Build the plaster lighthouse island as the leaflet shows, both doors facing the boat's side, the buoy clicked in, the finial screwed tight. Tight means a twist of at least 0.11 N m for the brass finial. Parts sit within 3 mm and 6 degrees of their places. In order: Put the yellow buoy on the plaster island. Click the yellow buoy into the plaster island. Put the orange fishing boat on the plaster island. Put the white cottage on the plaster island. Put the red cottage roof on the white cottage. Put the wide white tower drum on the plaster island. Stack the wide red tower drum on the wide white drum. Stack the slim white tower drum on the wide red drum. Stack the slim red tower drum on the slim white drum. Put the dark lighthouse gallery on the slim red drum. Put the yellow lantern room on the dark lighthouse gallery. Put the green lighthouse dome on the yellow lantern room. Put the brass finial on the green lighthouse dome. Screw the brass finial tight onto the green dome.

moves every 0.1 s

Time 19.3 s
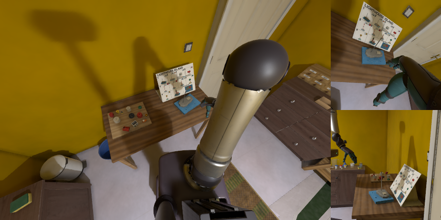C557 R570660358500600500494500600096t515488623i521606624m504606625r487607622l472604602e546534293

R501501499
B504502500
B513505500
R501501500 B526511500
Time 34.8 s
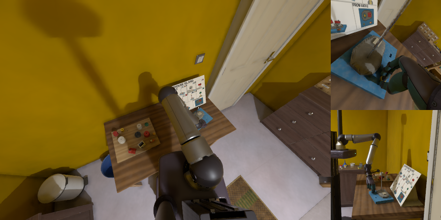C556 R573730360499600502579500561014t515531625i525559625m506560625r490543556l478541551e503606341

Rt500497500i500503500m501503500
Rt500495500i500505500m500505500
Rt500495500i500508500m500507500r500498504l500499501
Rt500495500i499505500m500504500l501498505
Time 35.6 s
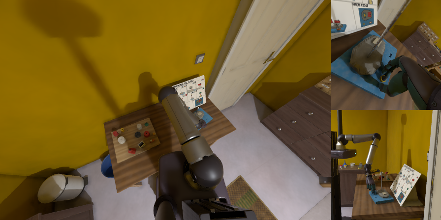C556 R573730360499600502579500561027t515525624i524567626m507566625r490541563l478539556e503607341

R500495499t501500500l500500502
R501494500498500499500t500502500r500500502
Rt500503500l500500502
R501497499r500499501
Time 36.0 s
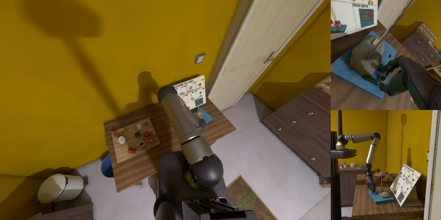C556 R573728360500600500579500561025t515527625i524567626m507566625r490541566l478539559e503605341

Rl501500501
hold
hold
Rt500505500i500495500m500495500
hold
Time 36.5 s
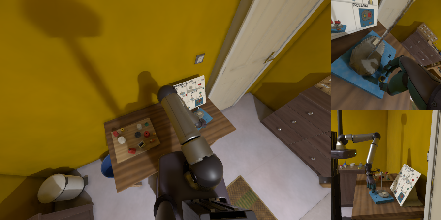C556 R573728360500600500579500561022t515528625i524566626m507565625r490540566l479539559e502605341

Rt500505500i500494500m500495500
Rt500505500i500494500m500495500
Rt500505500i500494500m500495500
Rt500503500i500494500m500495500
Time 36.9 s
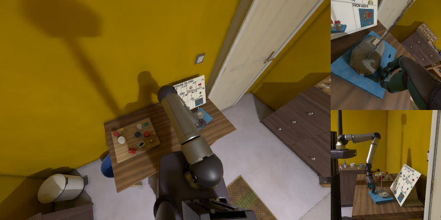C556 R573728360500600500579500561010t515534625i524558626m507558626r490540566l479539559e503605341

Rt500502499i500498499m500499499
Rt501508497i499497498m499497498
Rt501511496i499497498m499497498r500500497l500500498
Rt501511497i499496499m499496498
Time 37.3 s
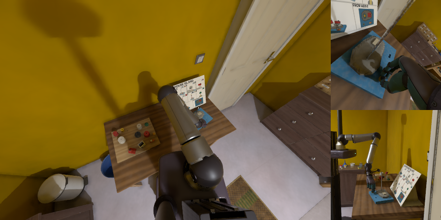C556 R573728360500600500579500561007t515536624i524557625m506558625r490540564l479540558e503605341

R501501499i499495499m500495498r500500497l500500497
R501503499t501511497i499494498m500494497r500500497
R501506499t501512496i499493498m500493497l501501498
R501508499t501514496r500500497l501501498
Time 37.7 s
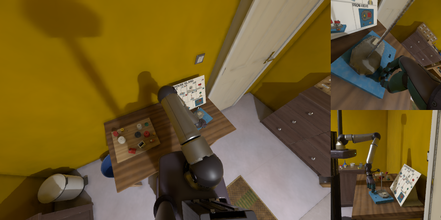C556 R573728360500600500579500561007t515536624i524556625m506558625r491540561l479540555e503605341

R501510499
R500512499t502515495m500493497r500500497l500500498
R501500500500500500500
Ri498494498r499501498l500500498
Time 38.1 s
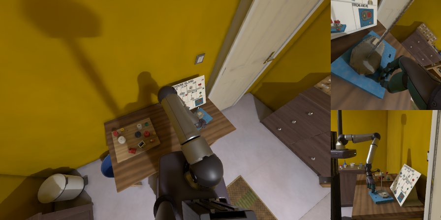C556 R573728360500600500580500561006t515535624i524555625m506557625r491540558l479540553e503606341

R501500500
hold
Rr500501499l500501499
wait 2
R501498499t501515495r500502499
R501496499
R501495499
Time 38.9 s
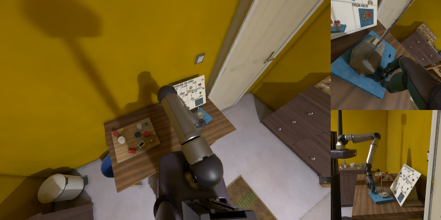C556 R573728360500600500580500561007t515535624i523556626m506558625r490543556l478542551e502605341

R501495499
hold
hold
hold
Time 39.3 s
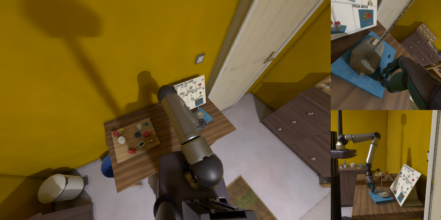C556 R573727360500600500579500561003t515537624i523555625m506554624r490543556l478542551e502604340

Ri499492497m499496499
Rt501512496i499493497m500497499
Rt501506499i500497499m500499500
Rt500499500i500501500m501502500
Rt500498500i500503500m500504500
R501499500t500496499i500505500m500506500
Rt500489500i499513500m500512501r500499502l500499502
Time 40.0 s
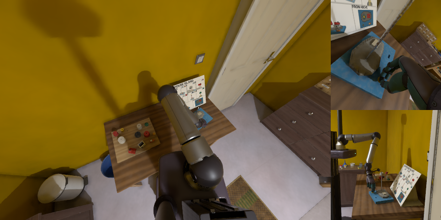C556 R573727360500600500580499561009t515534624i524558625m506557624r490543556l478542551e502604340

Ri500511500r500498506l500498505
Rt500494500m500507501r500499504l500499504
Rm500503501r500497504
Rr500498504l500500502
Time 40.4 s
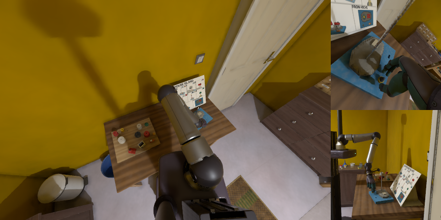C556 R573727360500600500579500561028t515525624i524569625m506567625r490541561l478540555e502604340

hold
hold
Rr500501502l500500502
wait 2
Rl501499501
R500499499
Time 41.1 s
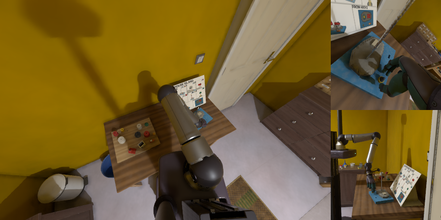C556 R573727360500600500579500561028t515525624i524569625m507568625r490540566l478539559e502604340

R497492498500497501500
R492482497500494501500
R480475494500488501500
R466473490499483501500
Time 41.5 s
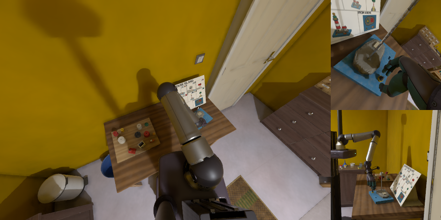C556 R569722359500600500575500567028t515525624i524569625m507568625r490540566l479539559e502599339

R452477487499479501500e469476479
R443483484499476501500e460485474
R438489482499475501500e457491471
R436494480499475501500
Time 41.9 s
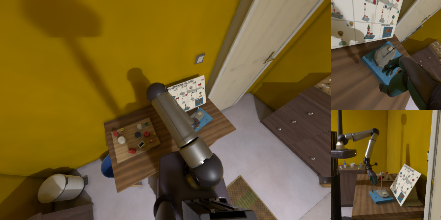C556 R552717354499600499555502583028t515525624i524569625m507568625r490540566l479539559e491593332

R434497478500475501500
R433499477500475501500
R432500475500475501500e456501458
R431502474500475501500
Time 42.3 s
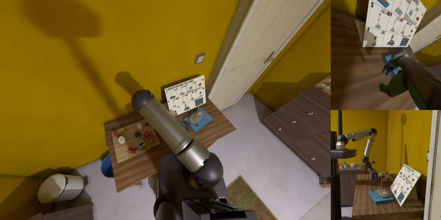C556 R531716347499600498531502595028t515525624i524569625m507568625r490540566l479539559e478592321

R432503473500475500500
R432504472500475500500
R432505472500475500500e465501446
R431505473500475501500e469501445
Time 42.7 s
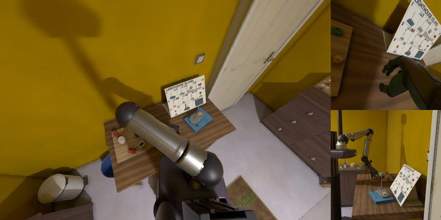C556 R509718339500600498504502600028t515525624i524569625m507568625r490540566l479539559e465593305

R432506474501475501500e473500447
R432506475501474501500e479499451
R433506476501475501500e483499453
R434506478501475501500
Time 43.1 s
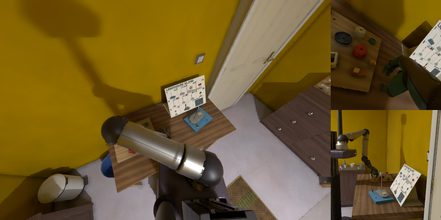C556 R490719332500600499480501598028t515525624i524569625m507568625r490540566l479539559e458592289

R441506480501477501500
R451507483501481500500
R466505488501487500500
R481503493
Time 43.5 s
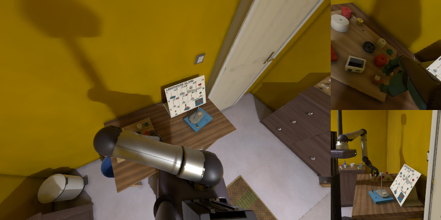C556 R473722326500600500458500591028t515525624i524569625m507568625r490540566l479539559e455592279

hold
R498500499500499501500
hold
hold
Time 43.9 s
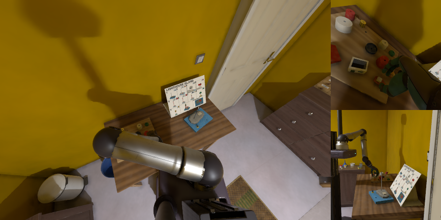C556 R471722326500600500457500590028t515525624i524569625m507568625r490540566l479539559e455593278

R501508501
R501516501
R501520501
R501519501
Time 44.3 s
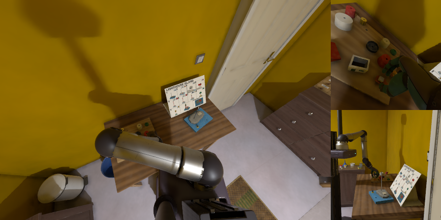C556 R471726326499600500457500590028t515525624i524569625m507568625r490540566l479539559e454596279

R501512500
hold
R501502499
Re498502495
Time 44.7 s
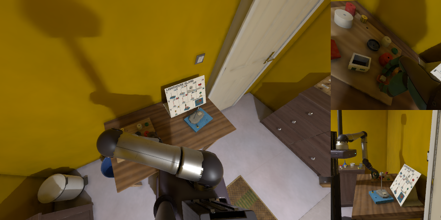C556 R471729326499600500457500590028t515525624i524569625m507568625r490540566l479539559e454600280

hold
hold
hold
Rt500504500i500496500m500495500
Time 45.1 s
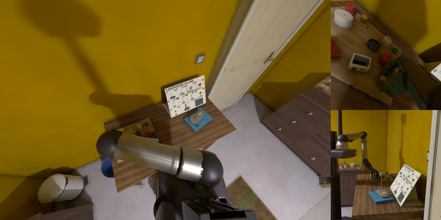C556 R471729326499600500457500590028t515525624i524569625m507568625r490540566l479539559e454600279

hold
Rt500504500i500496500m500494500
Rt500503500i500496500m500494500
Rt500503500i500496500m500494500
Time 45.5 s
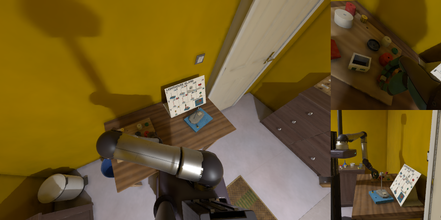C556 R471729326499600500457500590017t515530624i524563625m507560626r490540566l479539559e454600279

Rt500503500i500495500m500494499
Rt500503500i500495500m500499499
Rt500504500i500495500
Rt500499500i500495500
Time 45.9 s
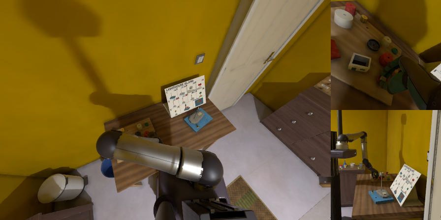C556 R471729326499600500457500590012t515532624i524558626m507559625r490540566l479539559e454600279

Rt500501500i500499500m500498500
Rt501507498i499497498m499495498r500500499l500500499
Rt501514496i499495498m499494498r500500497l500500497
R501498499t502515495i498494497m499493496l501500497
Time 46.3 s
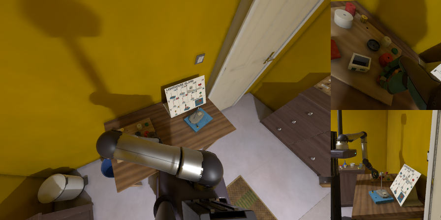C556 R471729326499600500457500590010t515534624i524558625m506559626r490540564l479539557e454600279

R501488499i499493498m500492497r500500497l501501497
R503475500t502512496m500491496r500500497l501501498
R511462503499500498500l500500498
R522454508498500496500t501511497i498492497r500500497l500500498
